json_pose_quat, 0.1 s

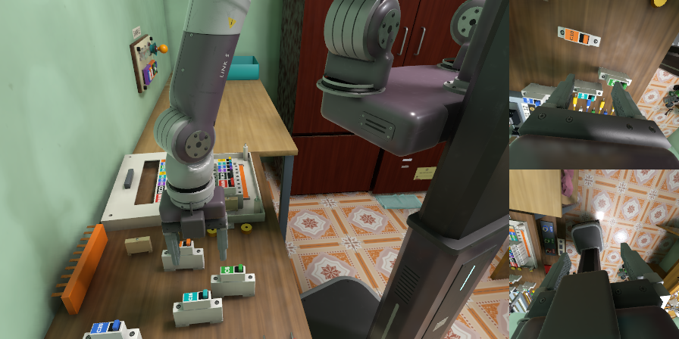R 387 -143 371, 0 0 -100, 0 -100 0, 94. L -8 539 112, 1 -2 -100, -34 -94 1, 68. Base. Camera -372 630 502, 75 -40 -52, -46 -89 2
{"right": {"position": [0.387, -0.143, 0.371], "rotation": [0.000, 1.000, 0.000, -0.001], "gripper": 0.094}, "left": {"position": [-0.008, 0.539, 0.112], "rotation": [0.007, 0.985, -0.171, 0.008], "gripper": 0.068}, "base": [0.000, 0.000, 0.000]}

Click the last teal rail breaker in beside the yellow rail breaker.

{"left": {"position": [-0.042, 0.558, 0.109], "rotation": [0.006, 0.985, -0.171, 0.003]}}
